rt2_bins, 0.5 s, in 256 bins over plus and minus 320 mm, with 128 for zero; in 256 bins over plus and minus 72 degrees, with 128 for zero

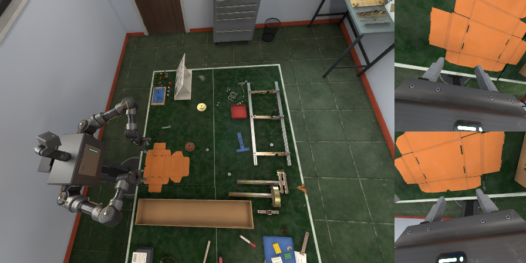R 432 -86 185, -2 20 -98, 2 -98 -20, 72. L 445 162 173, 8 -14 -99, 2 -99 14, 74. Base. Camera 1055 -253 1584, -10 37 -93, 99 0 -10

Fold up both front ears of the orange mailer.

0 118 118 83 115 126 116 88 116 129 88 136 136 133 93 128 128 128
